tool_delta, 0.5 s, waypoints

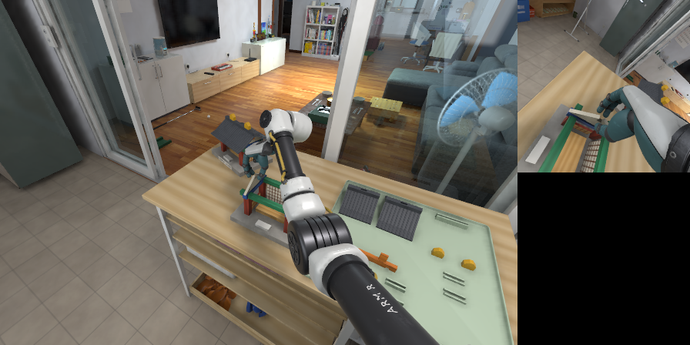R -8 472 617, -5 100 -1, -83 -3 55, 18, tips 15 30 125, 25 64 126, 7 63 125, -10 41 58, -22 41 53. Base. Camera 630, 0 60 80, 100 -1 0

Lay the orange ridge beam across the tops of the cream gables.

R499439450500498530501t500500500i499500500m500501500r500500505l501498506 B500500500
